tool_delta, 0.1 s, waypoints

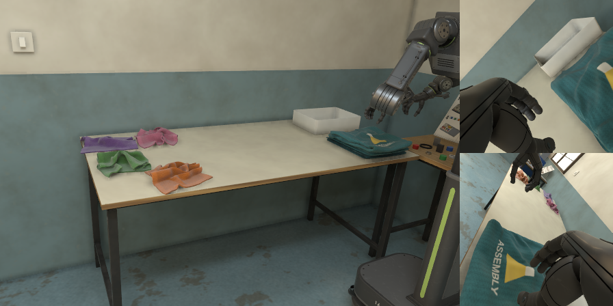R 933 441 1853, -18 98 3, -98 -18 -8, 34, tips 13 16 104, 18 62 105, 3 63 105, -10 63 102, -23 65 91. L 695 443 1703, -10 98 19, 43 21 -88, 33, tips 13 -17 104, 18 -62 105, 3 -63 105, -10 -63 102, -23 -65 92. Base. Camera 658, 2 36 93, 100 -6 0

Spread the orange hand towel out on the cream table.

R489502498504499539499t500500500i500500500r500501500l500500500 L493493498494500500501t500499500i500500500m500500499r500500500l500500500 B500500500
